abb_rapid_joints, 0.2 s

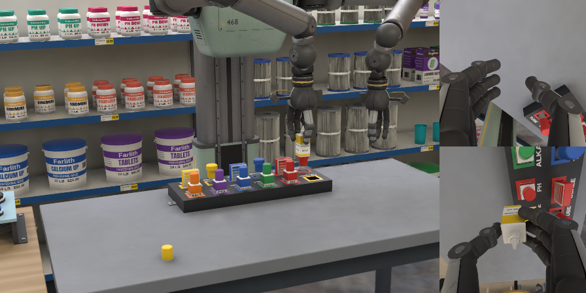R joints 96 -4 -112 107 -67 -1 24, 341 73 179, 1 1 -100, -100 7 -1, 27, tips 0 -22 145, 23 16 145, 0 23 147, -23 18 147. L joints 94 80 -126 135 -66 -21 -85, 278 355 139, 1 0 -100, 71 -71 1, 36, tips 0 28 145, 23 -26 147, 0 -26 147, -23 -25 147. Torso joints 915. Base. Camera 1908 -711 608, -92 31 -25, 33 94 -3
T_ROB_R: MoveAbsJ [95.7,-3.6,-111.7,107.5,-66.7,-1.0,24.0], vmax, fine, tool0;
T_ROB_R: g_MoveTo 27.0;
T_ROB_R: Set_thumb [0.0,-21.7,144.8];
T_ROB_R: Set_index [23.0,16.2,145.0];
T_ROB_R: Set_middle [0.0,23.0,147.0];
T_ROB_R: Set_ring [-23.0,17.7,146.8];
T_ROB_L: MoveAbsJ [94.1,80.4,-125.6,134.9,-66.2,-21.0,-85.1], vmax, fine, tool0;
T_ROB_L: g_MoveTo 35.7;
T_ROB_L: Set_thumb [0.0,27.6,144.8];
T_ROB_L: Set_index [23.0,-25.6,146.8];
T_ROB_L: Set_middle [0.0,-25.8,146.6];
T_ROB_L: Set_ring [-23.0,-24.9,146.7];
Set_torso [915.4];
Set_base [0.0,0.0,0.0];

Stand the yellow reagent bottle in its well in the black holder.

T_ROB_R: MoveAbsJ [93.7,-11.8,-113.4,103.1,-65.2,-1.8,24.2], vmax, fine, tool0;
T_ROB_R: g_MoveTo 12.2;
T_ROB_R: Set_thumb [0.0,-15.4,142.7];
T_ROB_R: Set_index [23.0,16.5,145.0];
T_ROB_R: Set_middle [0.0,11.7,143.2];
T_ROB_R: Set_ring [-23.0,17.8,145.9];
T_ROB_L: MoveAbsJ [94.2,80.4,-125.5,135.0,-66.3,-20.9,-84.9], vmax, fine, tool0;
T_ROB_L: g_MoveTo 35.5;
T_ROB_L: Set_thumb [0.0,28.0,144.7];
T_ROB_L: Set_index [23.0,-25.3,146.4];
T_ROB_L: Set_middle [0.0,-26.0,146.4];
T_ROB_L: Set_ring [-23.0,-25.0,146.4];
